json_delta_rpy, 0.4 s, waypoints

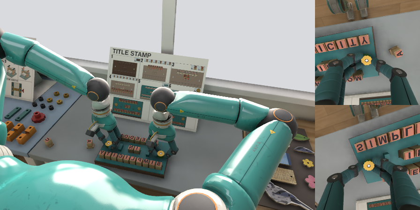R 395 -97 850, 0 -1 -100, 23 97 -1, 20, tips 0 -19 145, 12 19 147, -12 18 147. L 391 104 850, 1 0 -100, 20 98 0, 16, tips 0 17 145, 12 -17 146, -12 -15 146. Base. Camera -77 -196 1451, 76 19 -63, 25 -97 1

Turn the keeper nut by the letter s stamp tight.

{"right": {"position": {"x": -1.4, "y": 0.4, "z": 0.1}, "rotation": {"roll": 0.1, "pitch": 0.1, "yaw": -45.9}, "grip": 0.00, "thumb": {"thumb_x": 0.0, "thumb_y": 18.8, "thumb_z": -7.8}, "index": {"index_x": 0.0, "index_y": -16.1, "index_z": -6.0}, "middle": {"middle_x": 0.0, "middle_y": -17.0, "middle_z": -6.3}}, "left": {"position": {"x": 0.4, "y": -2.0, "z": -1.2}, "rotation": {"roll": 0.3, "pitch": 0.4, "yaw": -45.7}, "grip": 0.01, "thumb": {"thumb_x": 0.0, "thumb_y": -8.1, "thumb_z": -3.1}, "index": {"index_x": 0.0, "index_y": 9.7, "index_z": -2.9}, "middle": {"middle_x": 0.0, "middle_y": 6.0, "middle_z": -2.0}}, "base": {"forward": -0.1, "left": 0.2, "turn_left": 0.0}}
